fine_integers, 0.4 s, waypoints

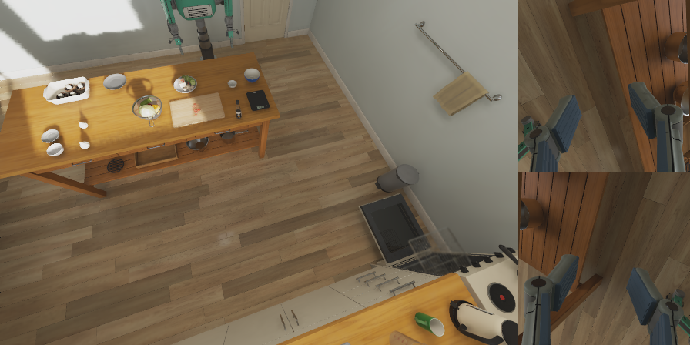R 463 -271 862, 45 3 -89, -89 -7 -45, 46. L 463 270 861, 45 -4 -89, 89 -7 45, 46. Base. Camera 2457 -67 2128, -35 14 -93, 28 96 4
46275,-27141,86182,-20308,18750,-4502,4645,46344,26966,86113,20257,18766,4458,4570,0,0,0

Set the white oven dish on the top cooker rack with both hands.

46300,-27170,86156,-20319,18756,-4513,4645,46364,26933,86108,20252,18765,4439,4566,-14,-11602,-28
